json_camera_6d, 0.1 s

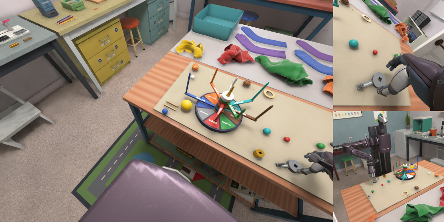R 468 180 420, -2 51 86, 80 -50 32, 56, tips 13 5 104, 20 73 105, 5 73 105, -8 33 55, -18 32 50. Base. Camera 514, 0 -53 -85
{"arm": {"position": [0.468, 0.180, 0.420], "rotation": [-0.595, -0.699, 0.397, 0.803, -0.503, 0.319], "gripper": 0.056, "thumb": [0.013, 0.005, 0.104], "index": [0.020, 0.073, 0.105], "middle": [0.005, 0.073, 0.105], "ring": [-0.008, 0.033, 0.055], "little": [-0.018, 0.032, 0.050]}, "base": [0.000, 0.000, 0.000]}

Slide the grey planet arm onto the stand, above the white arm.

{"arm": {"position": [0.468, 0.184, 0.426], "rotation": [-0.595, -0.699, 0.396, 0.803, -0.503, 0.319], "gripper": 0.056, "thumb": [0.013, 0.005, 0.104], "index": [0.020, 0.074, 0.105], "middle": [0.005, 0.073, 0.105], "ring": [-0.008, 0.033, 0.055], "little": [-0.017, 0.032, 0.050]}, "base": [0.000, 0.000, 0.000]}
